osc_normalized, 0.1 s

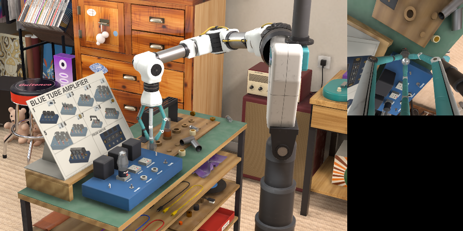R 485 -254 95, 0 0 -100, -92 40 0, 24, tips 0 -16 199, 15 9 199, -18 11 199. Base. Camera 149 1747 992, 12 -92 -37, -99 -13 1

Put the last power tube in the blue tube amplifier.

[0.000, 0.000, 0.000, 0.000, 0.000, 0.000, 0.90, 0.000, -0.065, 0.016, 0.076, 0.045, 0.022, -0.080, 0.048, 0.022, 0.000, 0.000, 0.000]
